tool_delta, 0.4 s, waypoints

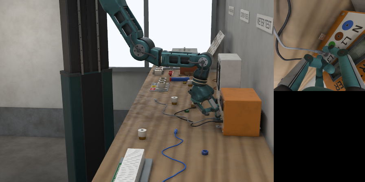R 313 492 1427, 47 88 -6, 87 -48 -12, 30, tips 0 30 107, 18 10 153, -17 10 152. Base. Camera 1398, 0 25 97, 100 2 0

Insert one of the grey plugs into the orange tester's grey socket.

R500483493497500500499t500500499i500500500m501499500 B500500500
